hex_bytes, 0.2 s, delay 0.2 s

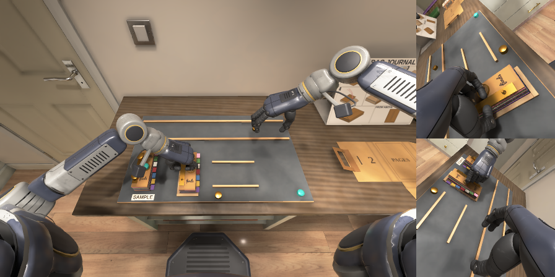R 195 410 336, 0 100 0, -100 0 8, 63, tips 15 8 124, 24 85 125, 6 86 125, -10 40 66, -22 39 59. L -86 542 258, -3 100 0, -100 -3 -1, 5, tips 18 -32 107, 19 -59 108, 6 -45 63, -10 -43 56, -22 -42 51. Base. Head 0 54. Camera 1479, 0 81 59, 100 0 0

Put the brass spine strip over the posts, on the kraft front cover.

88C7728617FF8038729357FE8A8800800764800800764800800800800800800800801804804800800800F9A7F88798347F4798849800800800800800800800800800800800800800800
